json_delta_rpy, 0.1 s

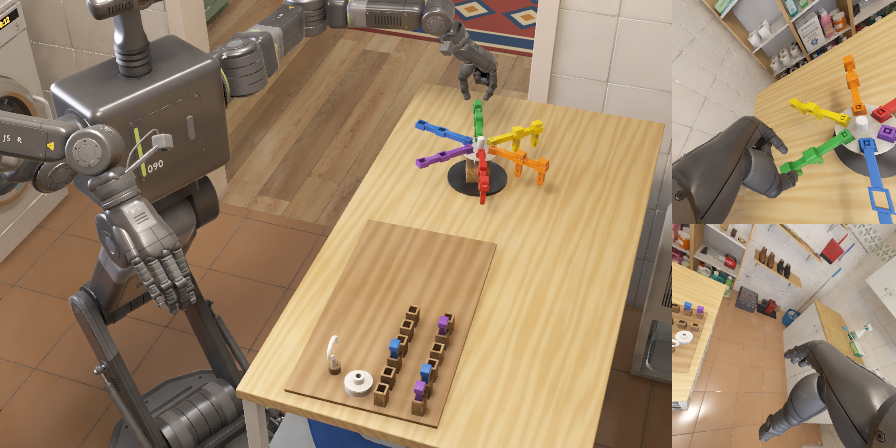R 430 -255 378, 0 0 -100, 100 0 0, 96, tips 15 -12 123, 21 106 124, 4 106 125, -13 107 122, -28 104 102. L 190 768 151, -3 -2 -100, -73 -69 3, 16, tips 15 -25 125, 15 -69 126, 7 -44 66, -10 -42 58, -22 -40 53. Base. Camera 1416 -774 1352, -58 51 -63, 68 73 -3

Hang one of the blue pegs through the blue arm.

{"left": {"position": {"x": 13.1, "y": -23.8, "z": -0.8}, "grip": 0.18}}
